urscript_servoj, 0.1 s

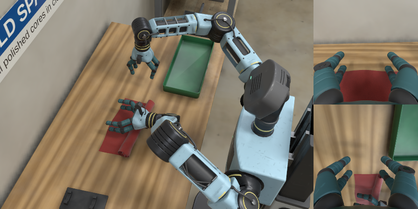R joints 117 44 -108 79 -72 95 32, 539 -270 91, 0 -1 -100, -100 -1 0, 67, tips 18 -42 131, 19 42 131, -19 42 131, -19 -41 131. L joints 124 -9 -133 104 -143 77 47, 570 -41 63, 98 -2 -20, -2 -100 -2, 96, tips 19 56 131, 19 -56 131, -19 -56 131, -19 56 131. Torso joints 564. Base. Camera 171 681 1156, 19 -59 -79, -95 -31 0
servoj([2.0346, 0.7700, -1.8875, 1.3791, -1.2602, 1.6507, 0.5618]) # right
rq_move(101) # right
set_thumb([0.018, -0.042, 0.131]) # right
set_index([0.019, 0.042, 0.131]) # right
set_middle([-0.019, 0.042, 0.131]) # right
set_ring([-0.019, -0.041, 0.131]) # right
servoj([2.1616, -0.1607, -2.3294, 1.8180, -2.5039, 1.3365, 0.8158]) # left
rq_move(36) # left
set_thumb([0.019, 0.056, 0.131]) # left
set_index([0.019, -0.056, 0.131]) # left
set_middle([-0.019, -0.056, 0.131]) # left
set_ring([-0.019, 0.056, 0.131]) # left
set_torso([0.564])
set_base([0.000, 0.000, 0.0000])

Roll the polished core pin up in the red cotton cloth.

servoj([2.0337, 0.7692, -1.8878, 1.3780, -1.2603, 1.6501, 0.5612]) # right
set_ring([-0.019, -0.042, 0.131]) # right
servoj([2.2141, -0.1441, -2.2852, 1.9714, -2.5051, 1.4203, 0.8547]) # left
rq_move(35) # left
set_base([0.000, 0.000, -0.0002])
